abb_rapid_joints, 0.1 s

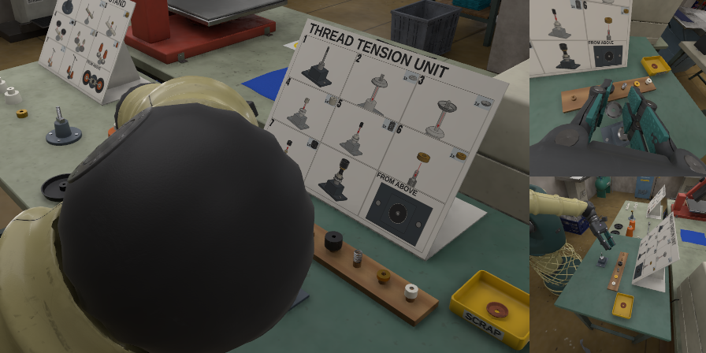R joints 141 35 51 123 -109 -81 -68, 732 -189 142, 68 -39 -63, -50 -87 0, 29. Torso joints 430. Camera 250 -683 620, 56 63 -54, 75 -67 0
MoveAbsJ [140.7,35.4,50.8,122.7,-108.7,-80.6,-68.4], vmax, fine, tool0;
g_MoveTo 28.6;
Set_torso [430.0];

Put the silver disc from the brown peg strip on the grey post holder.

MoveAbsJ [142.9,40.9,50.3,127.2,-111.9,-75.6,-75.0], vmax, fine, tool0;
g_MoveTo 23.8;
